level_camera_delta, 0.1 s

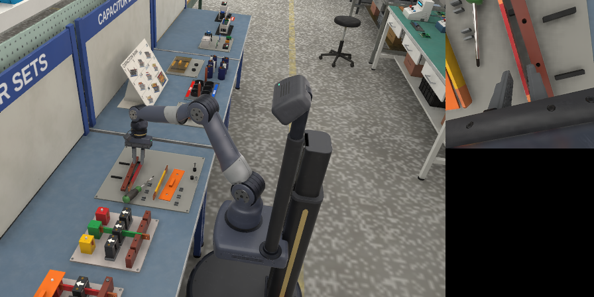R -295 1083 1374, -2 97 -26, -99 1 13, 24. Base. Camera 1945, 5 58 81, 100 -8 0

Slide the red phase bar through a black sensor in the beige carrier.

R499501500500500500491 B500500500
